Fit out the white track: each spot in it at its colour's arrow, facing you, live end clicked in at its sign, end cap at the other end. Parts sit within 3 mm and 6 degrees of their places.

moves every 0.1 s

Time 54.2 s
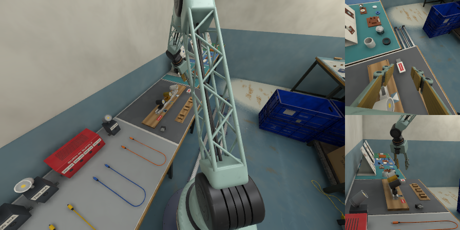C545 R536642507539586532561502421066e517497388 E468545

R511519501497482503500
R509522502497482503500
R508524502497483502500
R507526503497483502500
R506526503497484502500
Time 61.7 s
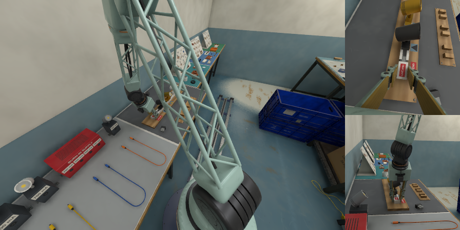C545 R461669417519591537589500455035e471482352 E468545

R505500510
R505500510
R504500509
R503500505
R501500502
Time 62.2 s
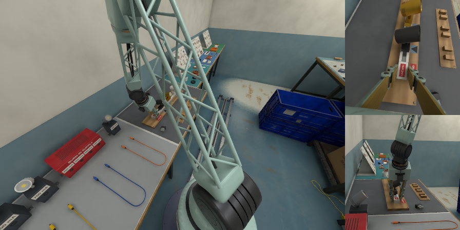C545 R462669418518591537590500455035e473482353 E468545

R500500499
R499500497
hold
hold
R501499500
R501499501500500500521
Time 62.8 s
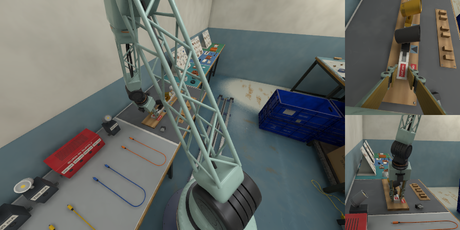C545 R462669418518591537590500456035e472482353 E468545

R501499501
hold
hold
R500498499
R499488495
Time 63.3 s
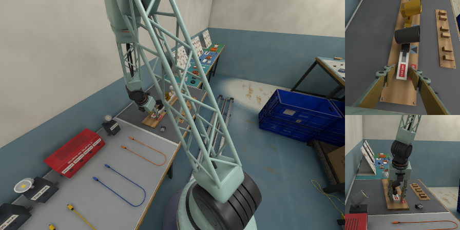C545 R462668418518591537590500456056e473481352 E468545

R500477488500499500510
R508473475499495500500
R517477465497492501500
R526484459495489502500
R531492457494488502500
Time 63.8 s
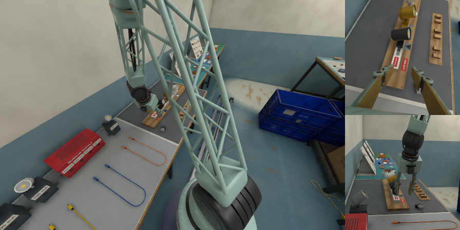C545 R468656404512592537594501466066e483468339 E468545

R533500458492489502500
R531506462491491502500
R524514474491495501500
R514519487493498499500
R507517495495499499500
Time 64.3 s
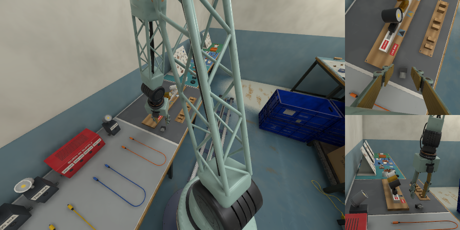C545 R481659388505596527598501480066e494464338 E468545

hold
hold
hold
hold
hold
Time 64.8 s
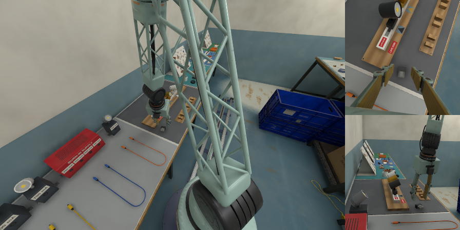C545 R482661388505597525598500481066e493465340 E468545

R501509502
R501517505500499500500
R500521506500498500500
R501519505
R501516505
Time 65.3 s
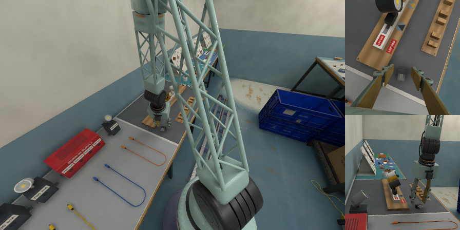C545 R482669390505597525598500482066e490471349 E468545

R501514504
R500507502
R499502501
hold
R500500500500500500460
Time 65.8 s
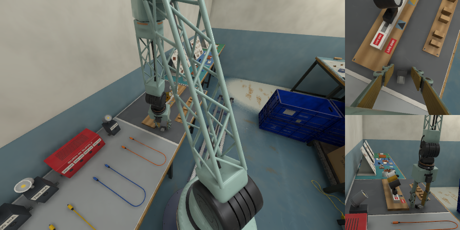C545 R482673391504597525598500482066e488475353 E468545

R500500500500500499460
R500500500500500500460
R500500500500500500460
R501500500500500500460
R499500500500500500461
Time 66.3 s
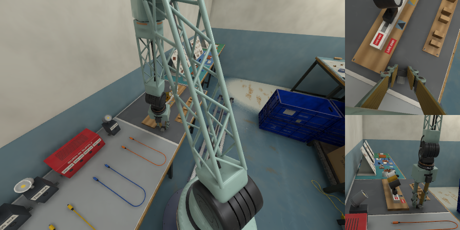C545 R483673391505597525598500482036e488475353 E468545

hold
hold
R500494501
R501483502501500500500
R505476509502501500500
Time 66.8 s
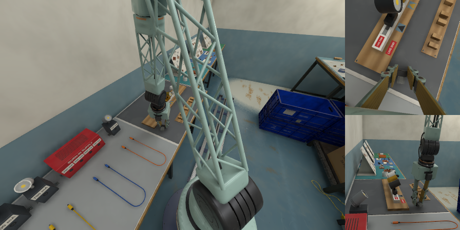C545 R483670391505596526598500482035e490472350 E468545

R510475522504502500500
R516480535506504499500
R520486543507505497500
R521491547507505496500
R521493548506505495500
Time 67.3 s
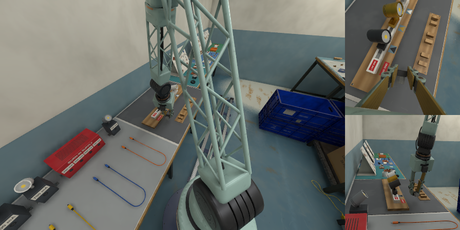C545 R492660413509594534597499475035e499468349 E468545

R521493549506505494500
R521494549506505493500
R522494549505505493500
R522494549505505493500
R522494548504505494500
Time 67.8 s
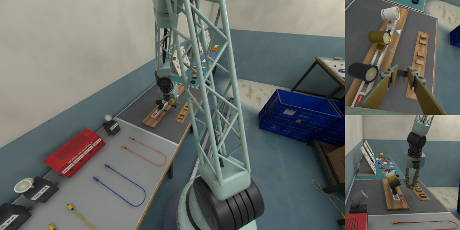C545 R503657436521590537594492467035e503474359 E468545

R521494548503505494500
R521494548502506494500
R521495548501506495500
R522495549501505496500
R522494549501505497500
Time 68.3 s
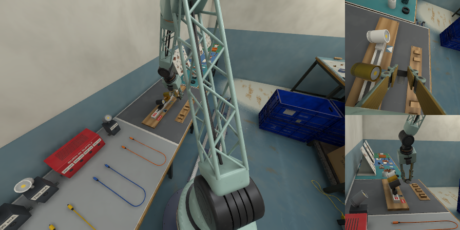C545 R516654465532589533589485456035e507482370 E468545

R522494549500505498500
R522495549500505500500
R523495549500505501500
R522496548500504502500
R521496549500503504500
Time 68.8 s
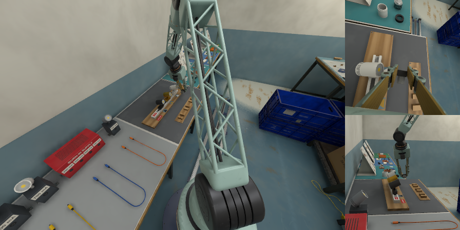C545 R526652488533591526585484449035e515493383 E468545

R519497550501502505500
R512500551501501505500
R503504551502499506500
R492510549502497506500
R480515544502496506500
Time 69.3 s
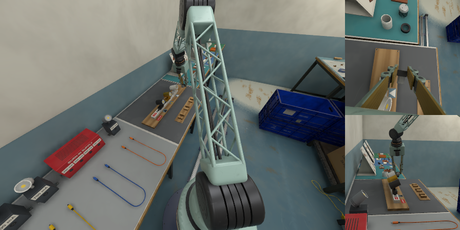C545 R529653518522595522586493449035e522509398 E468545

R471522537502495506500
R470527530501494506500
R477530521501495506500
R488528510501497504500
R496520503
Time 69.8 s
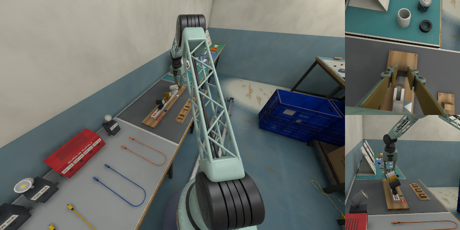C545 R518666529513597522589498455035e520527408 E468545

hold
hold
R500500499
hold
hold
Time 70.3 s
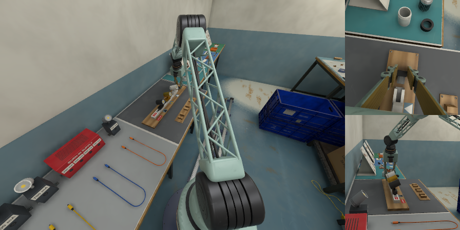C545 R517668529512596523589500455035e520527409 E468545

R497502495
R494503490
R494502489500500500500
R496500490
R496500492
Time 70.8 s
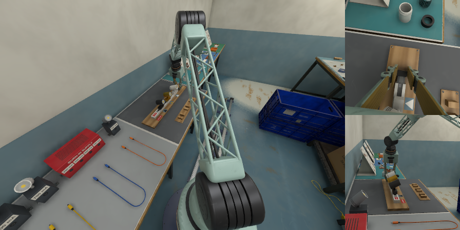C545 R515669525512596524589500455035e518524407 E468545

R496500493
R498500496
R500500498499500501500
hold
R500500500
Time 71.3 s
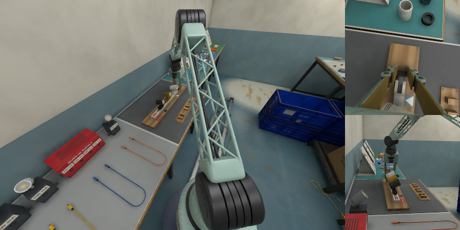C545 R514669523511597523589500455035e518523406 E468545

R499500500
R498500496
R496500492
R495500491
R496499492
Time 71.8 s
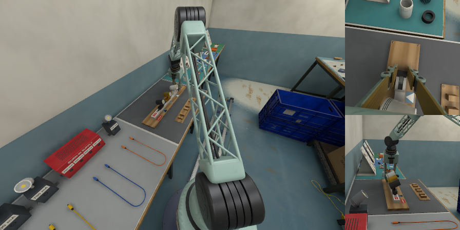C545 R513669520511597523590500455035e518521405 E468545

R497499493
R496500493
R498500495
R500500499
R502499502
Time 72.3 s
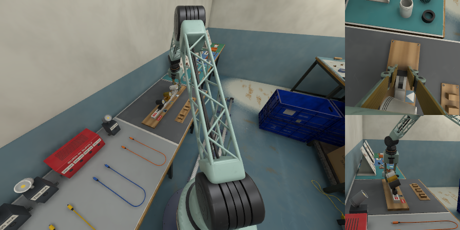C545 R512669520511597523590500455035e517520404 E468545

R503499504
hold
hold
R500499501
R499500500501500499521
hold
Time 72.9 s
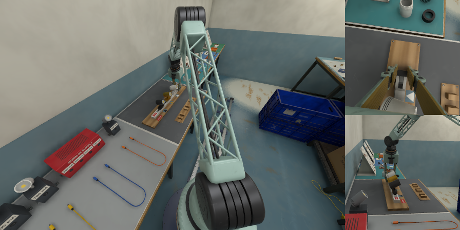C545 R512669520511597523589500455038e517520405 E468545

R500500500
hold
R499497499
R499488497
R498476495500500500534
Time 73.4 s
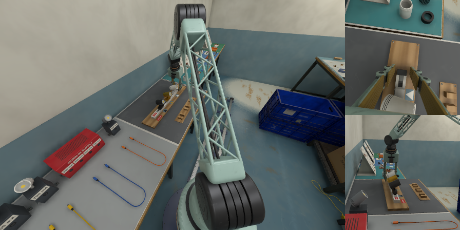C545 R512666519512597523589500455059e517519403 E468545

R497466494
R496462494
R497458494
R498455495
R498455495
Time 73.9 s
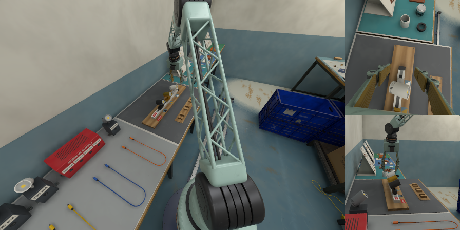C545 R511646516512596524590500456090e517506395 E468545

R498458496
R499467497
R499477498
R500489500
R500497500
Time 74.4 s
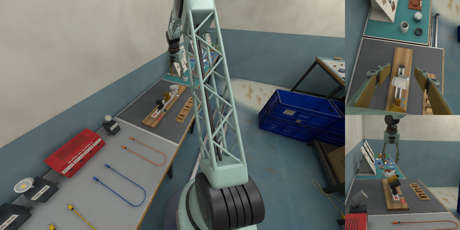C545 R510630515511597523590500455090e518499389 E468545

hold
hold
R498500492501495499490
R495501483501490499500
R493499477502485499500
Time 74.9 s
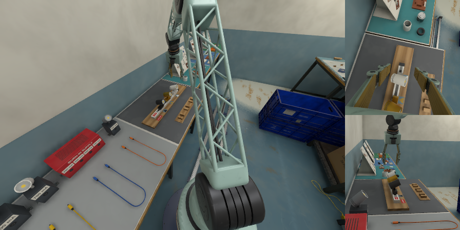C545 R509630511511596525593499462090e517495386 E468545

R493500476502483498500
R493500475501482498500
R493500477500482499500
R494500478500482499500
R494500480501482498500
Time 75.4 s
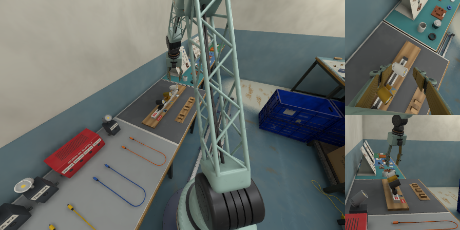C545 R505630497504595532600496499080e518484375 E468545

R494501481501482498500
R494501481500482499500
R495500481500481499500
R495500481501481499500
R495501481501482499500
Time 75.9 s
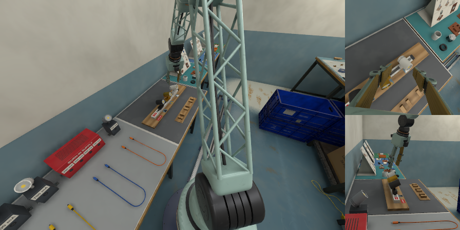C545 R502631487496593536594491534080e520477368 E468545

R495500481501482498500
R494500481501482498500
R494501481501482499500
R495501480500481499500
R494502480500481499500
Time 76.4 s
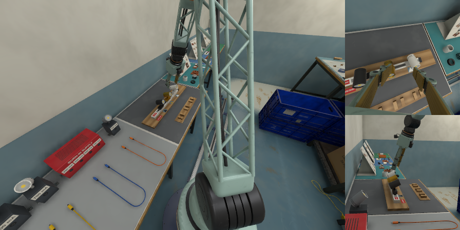C545 R499631476487592536576486564080e523472361 E468545

R493502479501481499500
R492503478501482498500
R492505478501482498500
R491509479500482499500
R493512487500486499500
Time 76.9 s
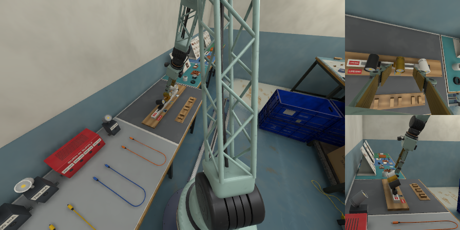C545 R495634465479592534552481583080e524469358 E468545

R494513496500490500500
R496509500499494500500
hold
hold
hold
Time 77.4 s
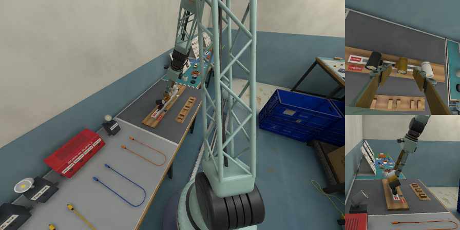C545 R493637464477592531543481588080e524471360 E468545

R498510504
R496519507
R494524509
R494522507
R494522508
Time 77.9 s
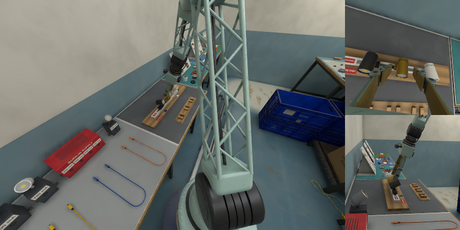C545 R491648468477592531543482588080e522477368 E468545

R495521508
R496518507
R496515504
R497508503
R500502501
